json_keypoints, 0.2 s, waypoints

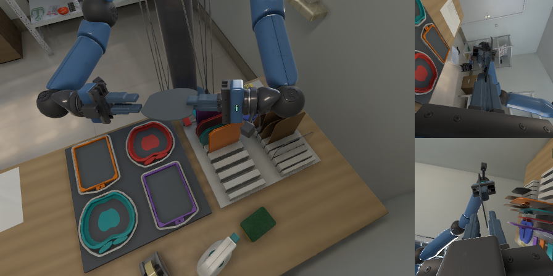R 514 -221 299, 35 93 10, 35 -3 -94, 20. L 566 -83 314, -35 -93 -10, -35 3 94, 2. Base. Camera 901 -142 741, -47 14 -87, 29 96 0
{"right": {"points": [472.0, -332.2, 287.1, 507.3, -220.0, 317.9, 521.2, -221.1, 280.9]}, "left": {"points": [608.4, 29.1, 326.1, 562.7, -82.3, 323.7, 570.2, -82.9, 303.6]}, "base": [0.0, 0.0, 0.000]}

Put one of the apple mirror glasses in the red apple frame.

{"right": {"points": [478.8, -313.6, 288.5, 514.2, -201.4, 319.4, 528.1, -202.6, 282.4]}, "left": {"points": [608.4, 29.5, 326.4, 562.8, -82.0, 323.8, 570.0, -82.5, 304.6]}, "base": [0.0, -0.2, 0.000]}
